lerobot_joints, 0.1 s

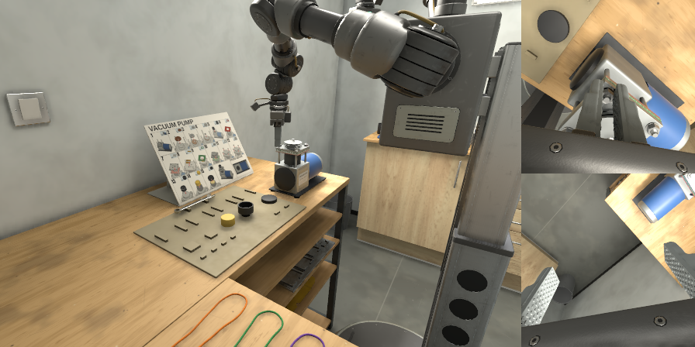R joints 170 37 -125 120 -83 60 -172, 338 -303 532, 0 0 -100, 53 85 1, 110. L joints 114 -8 -126 88 -51 25 32, 518 -9 191, 0 0 -100, 43 -90 0, 12. Torso joints 821. Base. Camera -9 886 444, 53 -78 -34, -83 -56 0
{"right_j1.pos": 169.7, "right_j2.pos": 37.3, "right_j3.pos": -125.4, "right_j4.pos": 119.5, "right_j5.pos": -83.1, "right_j6.pos": 60.3, "right_j7.pos": -172.3, "right_grip.pos": 100, "left_j1.pos": 113.7, "left_j2.pos": -7.5, "left_j3.pos": -125.9, "left_j4.pos": 88.1, "left_j5.pos": -51.4, "left_j6.pos": 24.6, "left_j7.pos": 32.1, "left_grip.pos": 11, "t1.pos": 820.9, "forward.pos": 0.0, "left.pos": 0.0, "turn_left.pos": 0.0}

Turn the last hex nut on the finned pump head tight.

{"right_j1.pos": 169.8, "right_j2.pos": 37.3, "right_j3.pos": -125.3, "right_j4.pos": 119.7, "right_j5.pos": -83.1, "right_j6.pos": 60.4, "right_j7.pos": -172.2, "right_grip.pos": 100, "left_j1.pos": 114.3, "left_j2.pos": -8.1, "left_j3.pos": -126.8, "left_j4.pos": 88.3, "left_j5.pos": -50.1, "left_j6.pos": 25.0, "left_j7.pos": -0.5, "left_grip.pos": 7, "t1.pos": 820.7, "forward.pos": -0.1, "left.pos": 0.0, "turn_left.pos": 0.0}
